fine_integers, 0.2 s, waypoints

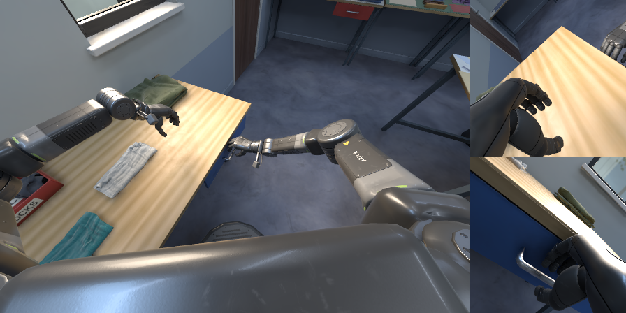R 528 -51 717, 22 37 -90, 48 77 43, 31, tips 15 24 124, 21 70 126, 4 70 125, -12 71 122, -28 73 110. L 532 213 932, 0 0 -100, -81 58 0, 52, tips 15 -13 124, 21 -80 125, 4 -80 126, -13 -81 121, -28 -82 110. Base. Head -6 58. Camera 66 -7 1425, 52 -6 -85, -10 -99 0
52768,-5113,71738,8154,28426,6428,3090,1478,2375,12443,2107,6969,12560,402,6959,12527,-1244,7051,12174,-2801,7303,10951,53237,21282,93179,-14368,27923,-66,5224,1456,-1297,12439,2097,-8007,12523,388,-8037,12557,-1273,-8071,12133,-2766,-8231,10965,0,0,0,-1046,10069

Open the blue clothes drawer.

52779,-5037,70016,8326,28398,6191,3107,1486,2522,12441,2104,6945,12529,407,6943,12560,-1246,6898,12176,-2749,7145,10951,53203,21268,93212,-14508,27819,-154,5214,1465,-1284,12439,2091,-7995,12524,393,-7992,12553,-1270,-8040,12136,-2765,-8249,10962,5,2,-8,-1026,10053
